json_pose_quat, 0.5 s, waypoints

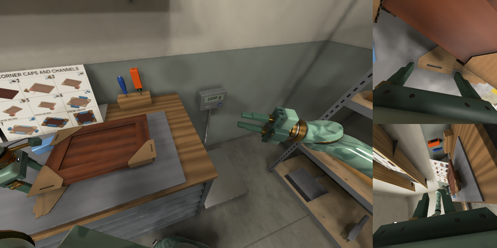R 479 -101 218, 10 100 0, -1 0 -100, 30. L 223 587 29, 0 0 -100, -63 -78 0, 100. Base. Head 12 45. Camera 160 17 490, 69 15 -71, 21 -98 0
{"right": {"position": [0.479, -0.101, 0.218], "rotation": [0.706, -0.707, 0.038, -0.032], "gripper": 0.030}, "left": {"position": [0.223, 0.587, 0.029], "rotation": [0.001, 0.943, -0.333, 0.003], "gripper": 0.100}, "base": [0.000, 0.000, 0.000], "head": [0.209, 0.787]}

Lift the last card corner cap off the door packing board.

{"left": {"position": [0.222, 0.588, 0.023], "rotation": [0.001, 0.943, -0.334, 0.002], "gripper": 0.079}, "head": [0.207, 0.787]}
